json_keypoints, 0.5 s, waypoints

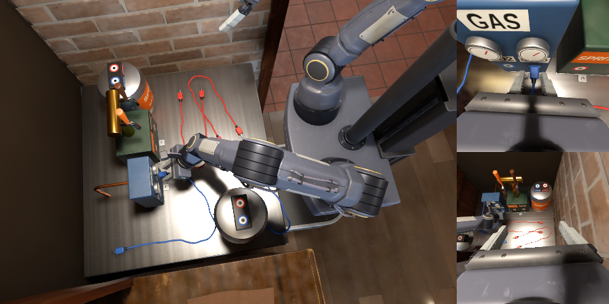R 370 -278 506, 67 6 -74, 9 -100 0, 110. L 607 18 87, 63 8 -77, 1 -99 -10, 34. Base. Camera 420 304 1142, -3 -30 -95, -99 13 -1
{"right": {"points": [290.0, -285.1, 594.6, 364.3, -213.1, 505.6, 376.1, -342.6, 505.7]}, "left": {"points": [530.9, 7.4, 179.6, 607.4, -9.1, 84.7, 606.8, 44.3, 90.1]}, "base": [0.0, 0.0, 0.000]}

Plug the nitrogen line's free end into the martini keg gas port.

{"right": {"points": [289.5, -284.7, 594.6, 364.0, -212.9, 505.6, 375.7, -342.3, 505.9]}, "left": {"points": [484.3, 89.4, 271.9, 562.2, 73.1, 177.3, 556.4, 132.4, 181.2]}, "base": [0.1, 0.0, 0.000]}
